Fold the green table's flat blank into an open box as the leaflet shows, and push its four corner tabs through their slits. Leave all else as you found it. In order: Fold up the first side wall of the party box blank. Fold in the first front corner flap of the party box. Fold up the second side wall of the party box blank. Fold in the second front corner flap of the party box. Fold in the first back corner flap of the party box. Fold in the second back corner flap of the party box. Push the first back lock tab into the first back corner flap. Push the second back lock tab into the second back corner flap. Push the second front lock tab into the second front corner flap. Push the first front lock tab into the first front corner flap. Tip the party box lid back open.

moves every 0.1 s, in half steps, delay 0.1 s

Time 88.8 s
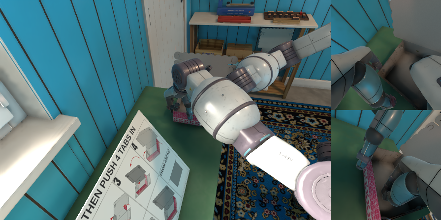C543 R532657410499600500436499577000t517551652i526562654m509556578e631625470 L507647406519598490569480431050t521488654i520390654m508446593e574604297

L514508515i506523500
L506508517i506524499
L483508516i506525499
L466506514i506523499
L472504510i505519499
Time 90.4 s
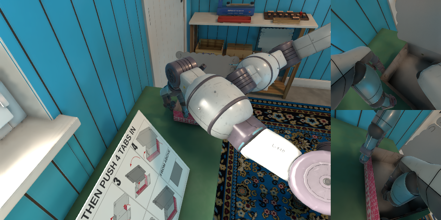C543 R532657410498600500436499577000t516552652i526562654m509556578e631625470 L503647409520597490567479429046t521488654i522398655m508446593e572603302

R499546504 L502508498500514498500
R499550504 L505508497500512500500
R499552504 L509508496
R499554504 L511508495
L509506496
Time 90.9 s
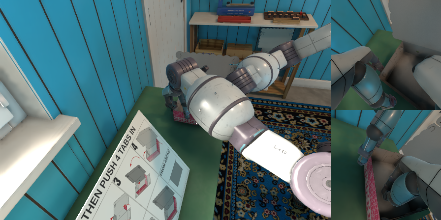C543 R532658410498600500436499577000t516552652i526562654m509556578e631625470 L506648408519598489562479424048t521488654i521395654m508446593e573603300

L506508499
hold
Li503508501
Li503509501
Li503510501
L493508497i503511501
L490508492i504512501
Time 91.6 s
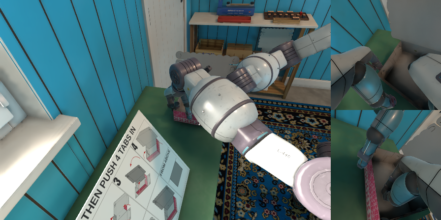C543 R532658410498600500436499577000t516552652i526561654m509556578e631626470 L507647407518598489563480425050t521488654i520390654m508446593e573604298

L495510489i504513500
L503510493i503513500
L506508499i502515500
L507508503i502517500
L506510507i502519500
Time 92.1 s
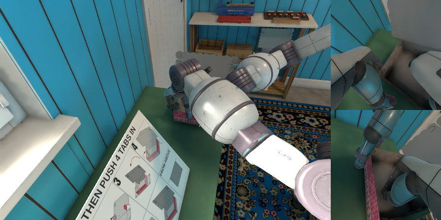C543 R532658410498600500436499577000t516552652i526561654m509556578e631626470 L507647406518598489563480425050t521488654i521389654m508446593e574604297

L508510508i503520500
L508508508i504521500
L508508510i505522500
L509510512i505523500
L507508515i505524500
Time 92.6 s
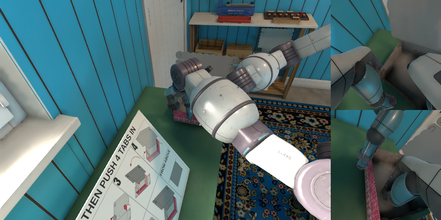C543 R532658410498600500436499577000t516552652i526561654m509556578e631625470 L507647407518598489564480426050t521488654i520390654m508446593e574604298

L490508519499506496500i505525499
L472506523i506525499e484484530
L469486519
R501554504 L478464513i504514499
L487468507i502506499
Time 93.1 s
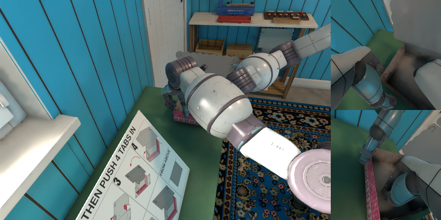C543 R532658410498600500436499577000t515552652i526561654m509556578e631626470 L503646410519597488563478425040t521488654i524409654m508446593e570600303

L493488504i501501500
Li499491501
Li497487501
Li497486500
Li497490500
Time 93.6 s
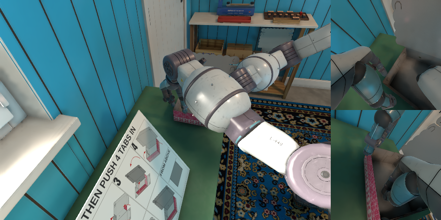C543 R532658410498600500436499577000t515552652i526561654m509556578e631626470 L503642411519597488562479424043t521488654i523403655m508446593e570600304

L490508502
L488508503
hold
hold
hold
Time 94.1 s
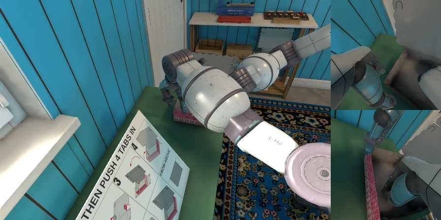C543 R532658410498600500436499577000t515552652i526561654m509556578e631626470 L502642411519597488562479424047t521488654i521396655m508446593e570599304

R499528504t509524490i504478489m500500501e503500503 L494474491t500503500i500497500
R499500504t507510496i500494496m500499505e493492506 L493442479502502500500t500504500i500496500
R488464503t506491501i498512501m500501508e482480502 L496436464510506500500
R484426500t505482501i497520501m500499512e469470497 L508456453518510500500
R488400494t505481502i498517501m500499510e463464498 L517468439525512503500
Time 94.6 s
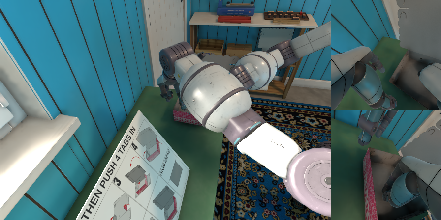C543 R530650411499600500436499577000t520545652i524571654m509556587e627622470 L502631405518598493559484421052t521492654i521392655m508446593e570597296

R508406490t501488501i498512500m500498506e472470502 L520474432527514502500
R526426488500494502500m500500502e488480511 L519478428529516502500
R540446487501488506500e505482530 L516480433527516502500
R556472485502480510500i500501500e523492546 L513490456518510500500
R564480484501474514500e536500551 L504496483
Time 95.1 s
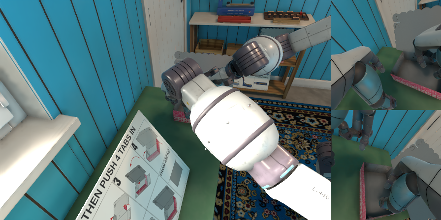C543 R537632408494600501430495571015t521533653i523583655m509555593e625616475 L506625390515598513549504413053t521492654i521392655m508446593e580601275

R574490483501470514500e547510553
R576488483499468515500e549508553 L498504502
R579488478499468515500e551506552
R581488478502470516500e550504550
R581488478502470516500e550500548
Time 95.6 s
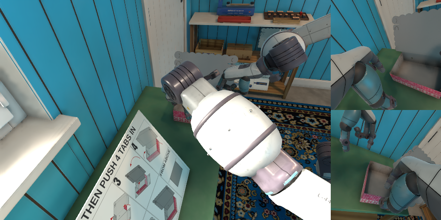C543 R556629403479598499415483550015t521533653i523583655m509555593e637618489 L506625390516598514549504413053t521492654i521392655m508446593e580601276

R574488482501472514500
R546492488500482508500
R518500496498492502500
hold
R498502500
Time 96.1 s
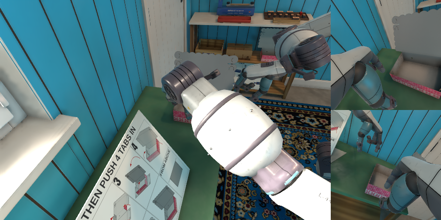C543 R566627400473596496411476538015t521533653i523583655m509555593e644618495 L506625390516598514549504413053t521492654i521392655m508446593e580601276

hold
hold
L502498500
R502498500 L504498499
R504496499 L506496499
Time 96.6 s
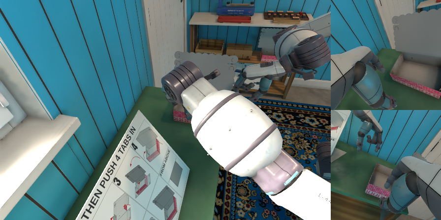C543 R566627400473596496411477538015t521533653i523583655m509555593e644618495 L506625390516598514549504413053t521492654i521392655m508446593e580601275

L506498499
hold
hold
hold
R517510523498484498500 L520512536502496500500t500499500i500502500
R539520545496470499500e589466595 L541524573502492502500t500497500i500504500
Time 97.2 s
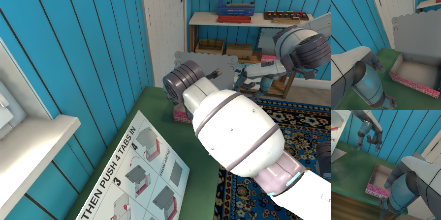C543 R567626400473596496410477538015t521533653i523583655m509555593e646617497 L507625390516598514549504413053t521492654i521392655m508446593e580602276

R553524562492462500500 L556532596500490502500i500504500
R554522566490460500500 L556528596500490502500i500504500
R551520571489462498500 L551538589500490502500t500498500i500504500
R546514578487464499500 L545550580500492500500t500497500
R541506591486472501500e653406587 L531568567497496497500
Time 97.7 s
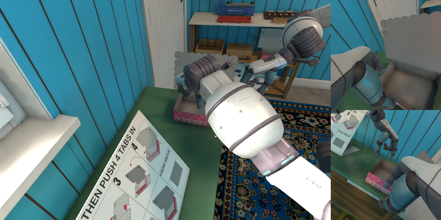C543 R579632415477596483403479509015t521533653i523583655m509555593e678601525 L520633413514598516557505418046t521489654i521398655m508446593e581611287

R538498604482478502500e651396573 L520584551493500495500t500497500
R531494610480482502500e641382561 L511600532493502495500t500500499i500502500e509526533
R518488611480484502500e615374548 L506602519495502497500t500495500i501507500m500500499e515526521
R479480591485488499500 L501580506t500499500i501500500m500500501
R435472566 L500550500t500499500i500498500
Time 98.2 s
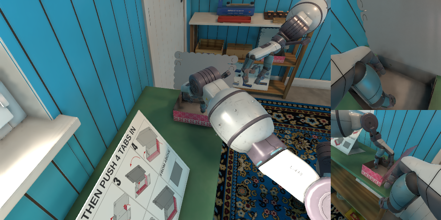C543 R586630440480592466403477495015t521533653i523583655m509555593e707575539 L524655422518598511557499418040t521485653i521403655m509446592e584618295

R401468543497498497500 L496524499m500500501
R393470528499498496500 L498516498
R401468506 L500516498
R412466483500500498500e413522485 Lt499499500i499497500
R438470462e422520482
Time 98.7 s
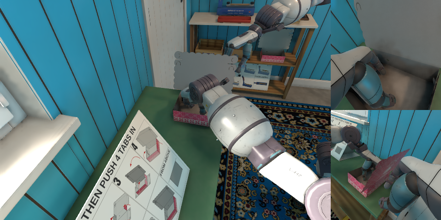C543 R563622447484592463402479492015t521533653i523583655m509555593e688578537 L524658423517598512557500418042t522486653i522402655m508446593e584618295

R462476451 Lt498498500i499496500
R478482446
R481486441
R479492441 Lt498498500i499496500
R479498443 Li500496500
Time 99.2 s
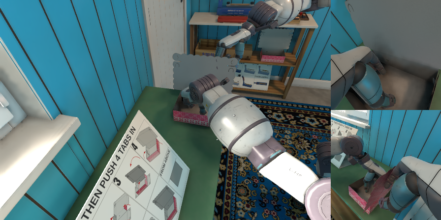C543 R555616434484592464402480493015t521533653i523583655m509555593e674585531 L524658423517598512557500418042t522485653i521400654m508446593e584618295

R483504452
R488506464e470514484
R491506479 Lt498498500
R495502497
R507500529 Lt497497500
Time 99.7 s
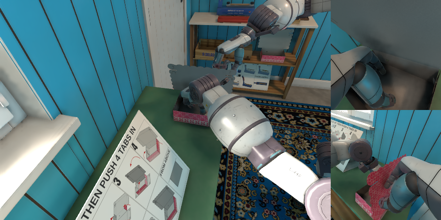C543 R552617424484592464402480493015t521533653i523583654m509555593e667588528 L524658422517598512557500418042t522485653i521399654m508446593e584618295

R515498560
R523504583
R525512585
R515514560 Li500498501
Li500499501
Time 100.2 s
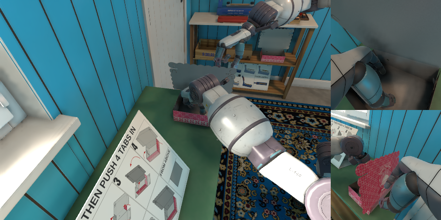C543 R557618441483592464402479493015t521533653i523583655m509555593e682581535 L524658423517598511557500418042t522485653i521399654m508446593e584618295

R497504503
hold
Lt497497499
hold
hold
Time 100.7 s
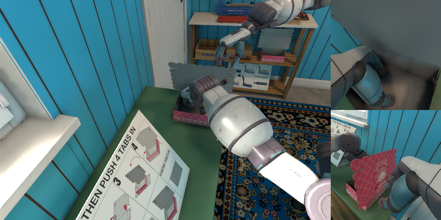C543 R557618442484592464402480493015t521533653i523583655m509555593e682581535 L524658423517598512557500418041t521484653i521399655m508446593e585618295

R496504501
Li500499500
Lt499499500
hold
hold
R497466513510488498500t500496500i499503500e490466508 Lt500499501
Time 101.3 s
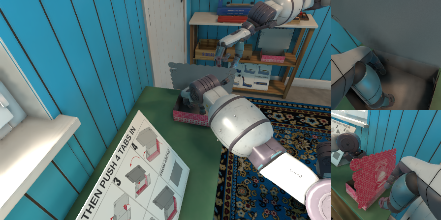C543 R557618442484592464402480493015t521533653i523583655m509555593e682581535 L524658423517598512557500418041t520483652i521399655m508446593e585618295

R497430523520476496500t500493500i499507500e481442515 Lt500500501i499499499
R498404529524470497500t500490500i499510500e474432514 Lt501500501i500499499
R499412523523470495500t500491500i499509500
R487426497523470495500i499506500 Lt501501501
R473446463523470495500 Lt502501500
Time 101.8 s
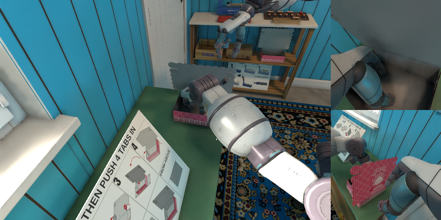C543 R557601447492597477406485470031t521523653i522594655m509555593e675568536 L524658423517598511557499418041t521483653i521399654m508446593e584618296

R459470427521468495500
R451482408521470495500
R452490406521470495500e373488444 Lt503502501i500500501
R459496419521472495500 Lt503502501
R472532447514480497500 Li499500501
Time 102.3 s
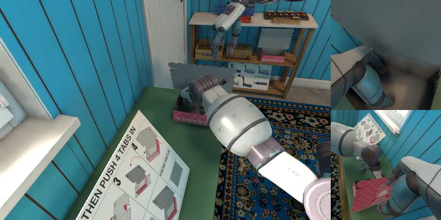C543 R548594429499600495417497444033t521521653i521595655m509555593e645566525 L524658423517598511556499417041t522484653i522399654m508446593e584618296

R487566478506490499500
R503556522 Li499500500
R514520554 Lt502502500
R520496569
R519496567e554484533
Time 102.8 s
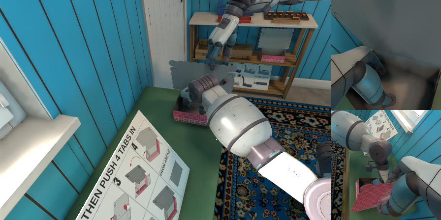C543 R547603431500600500421500438034t521521653i521596655m509555593e649570526 L524658423517598512556500417042t523485654i521400655m508446593e584618295

R514498554
R509502539 Lt501501500
R505504521
R499502506
R492500483
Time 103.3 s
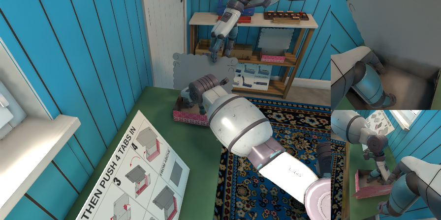C543 R550602441500600500421500438034t521521653i521596655m509555593e656568530 L524658423517598512556500417042t524485653i521400655m508446593e584618295

R486500464
R484498454
R484496454
R490498472
hold
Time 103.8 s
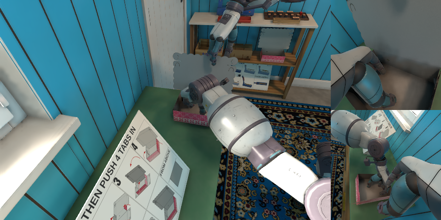C543 R547601432500600500421500438034t521521653i521596655m509555593e648569526 L524658423517598512556500417042t524485653i521400655m508446593e584618295

hold
hold
R494506493 Lt501501500
R491510486 Li501500500
R489510478
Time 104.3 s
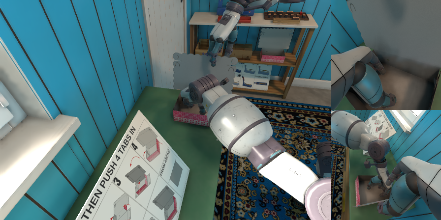C543 R547602431500600500421500438034t521521653i521596655m509555593e647570525 L524658423517598512556500417042t524485653i521400655m508446593e584618295

R490504475
R491502477
R493500485
R494502493
R498500498t501499500 L504514499t500500499
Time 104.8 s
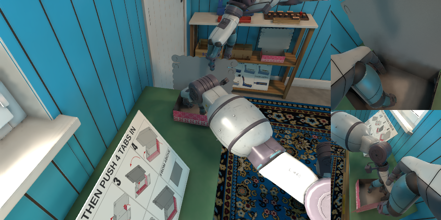C543 R545603426500600500421500438034t521521653i521596655m509555593e643570523 L524658422517598512557500418042t524485653i522400655m508446593e584618295

R503490512e508486508 L504502499
R506474525 L503484497i499500500
R507444529 L500450490502500502500t499500501
R510424526500502500500 L496416480505498503500t498500501
R517428537496508501500 L494402475507498505500t497499501
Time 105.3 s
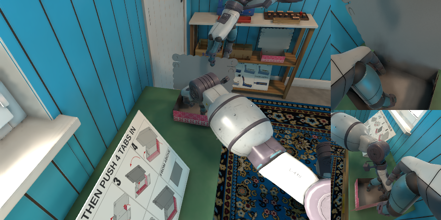C543 R546595430500600500421500438035t522520653i521596655m509555593e646565525 L524652421516598513557501418042t524485653i521399655m508446593e583616292

R525456558494516501500 L493406471507498503500t498499500
R531478583492522502500e581482543 L485420458502500502500
R535490593490526500500 L477432444500502500500e486460456
R538492596490526500500 L471448426496504499500
R536494586490524500500 L467460417496504499500
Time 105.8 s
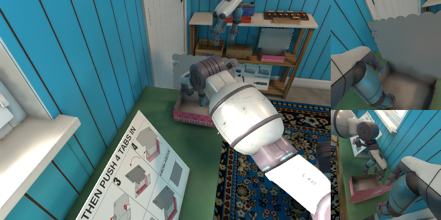C543 R553586448498600493412495453035t522520653i521596655m509555593e665561535 L520631410514598516557505418041t521484653i521399655m508446593e581607282

R522496554494516501500 L464468414495504497500
R509500521 L466472420493504497500
L476480448
L489494480498502498500
L500502500
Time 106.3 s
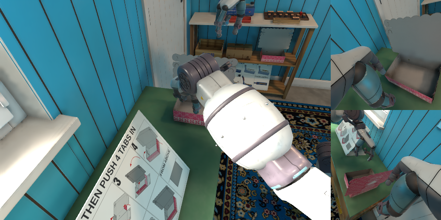C543 R557585456496599490408493461035t522520653i521596655m509555593e673560538 L513624392515598512555502416041t521484653i521399655m508446593e581602274

hold
hold
hold
R500500498
R502498498
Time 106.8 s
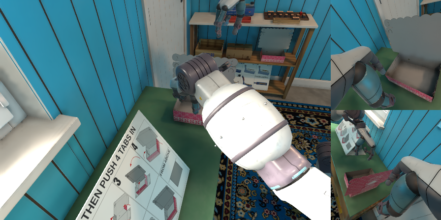C543 R557585457497599490408493461035t522520653i521596655m509555593e673560538 L513624393515598511554501416041t521484653i521399655m508446593e580602274

L500500500
hold
hold
hold
hold
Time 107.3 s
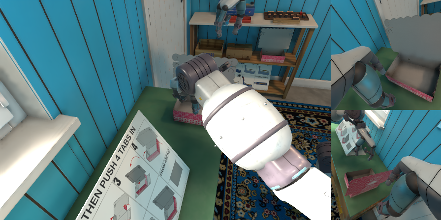C543 R557585456497599490408493461035t522520653i521596655m509555593e673560538 L513624393515598511554501416041t521484653i521399655m508446593e580601274

hold
hold
hold
hold
hold
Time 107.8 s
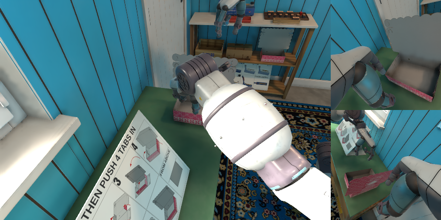C543 R557585456497599490408493461035t522520653i521596655m509555593e673560538 L513624393515598511554501416041t521484653i521399655m508446593e580601274

done
